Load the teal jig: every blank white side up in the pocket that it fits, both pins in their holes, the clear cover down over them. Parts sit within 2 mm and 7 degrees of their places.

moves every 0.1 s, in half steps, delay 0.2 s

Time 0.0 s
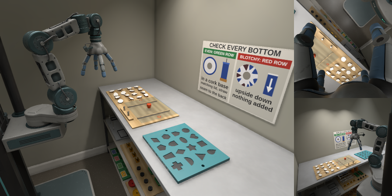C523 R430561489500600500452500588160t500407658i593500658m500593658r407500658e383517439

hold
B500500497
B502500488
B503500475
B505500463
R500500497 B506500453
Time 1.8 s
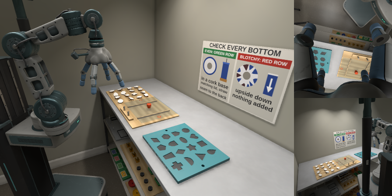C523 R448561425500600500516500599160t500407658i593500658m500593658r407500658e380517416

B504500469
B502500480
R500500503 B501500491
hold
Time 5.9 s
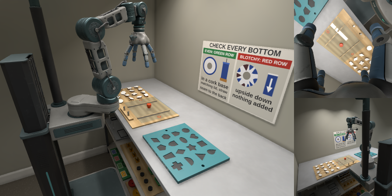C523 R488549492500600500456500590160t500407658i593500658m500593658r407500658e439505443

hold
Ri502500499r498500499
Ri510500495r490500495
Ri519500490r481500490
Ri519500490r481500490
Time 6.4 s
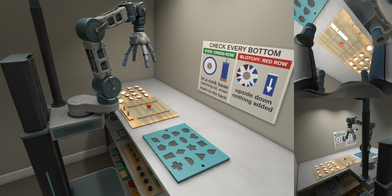C523 R488549492500600500456500590160t500407658i598500655m500593658r402500655e439506444

Ri520500487r480500487
Ri514500490r486500490
hold
Ri506500495r494500495
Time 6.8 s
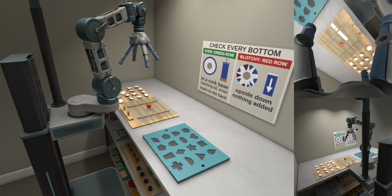C523 R488549492500600500456500590160t500407658i620500642m500593658r380500642e439506444

hold
R497500502t500512500m500488500
R495500507
R488500520497500500500t500511500m500489500
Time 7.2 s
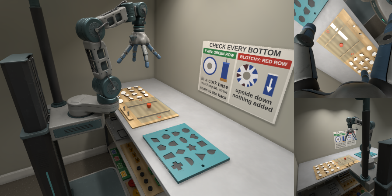C523 R488549492500600500456500590156t500413658i624500638m500588658r376500638e439506444

R478500536494502499500t500510499m500490499
R468500553493502498500t500511500m500490500
R458500567492502496500t500511500m500489500
R450504576490504498500t500512500m500489500
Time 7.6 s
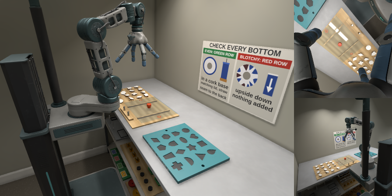C523 R483549501502600496457505590129t500427658i624500638m500575658r376500638e441506447

R446508579490504498500t500511500m500489500
R443514579490504498500t500511500m500489500
R442520575490502498500t500512500m500489500
R442530572492502499500t500512500m500489500
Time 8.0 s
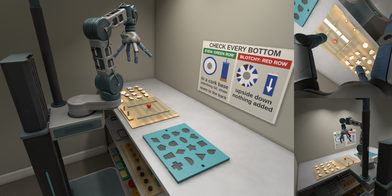C523 R473551515504599489459512591105t500439658i624500638m500564658r376500638e444505458

R444542568492504499500t500512500m500489500
R449554561492504496500t500512500m500488500
R456564553492504496500t500513500m500488500
R462574548490504498500t500513500m500487500
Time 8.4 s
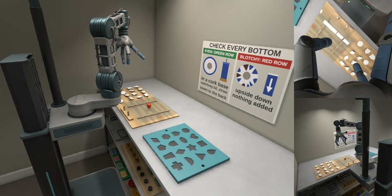C523 R461559529507598482462519590078t500454658i624500638m500551658r376500638e447505472

R467580542492504499500t500513500m500487500
R470586537492504499500t500506500m500487500
R475588530490504498500t500506500m500488500e515564567
R477590529490504498500t500507498i499500501m500490497r501500501
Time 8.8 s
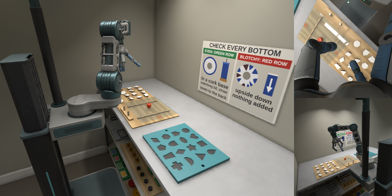C523 R453575538509596475464527590048t500469658i624500638m500536658r376500638e453510491

R477590526492504496500t500503500i500500499m500496500r500500499
R480590526492504496500m500499500
R482592525492502496500i501500499m500500501r499500499
R483590524492502496500t500499500e488582540
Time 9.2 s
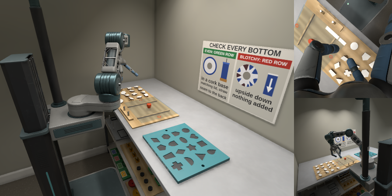C523 R449594543511594467468534588036t500473657i623500638m500528657r377500638e453526504

R485588522492504496500
R487580518495504497500
R490568516495502497500
R493548511
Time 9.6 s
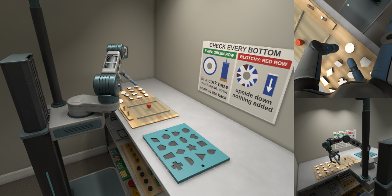C523 R445613548513591461471541586037t500472657i624500638m500528658r376500638e451542513

R495528507499500498500
R498512504
R498504501
hold
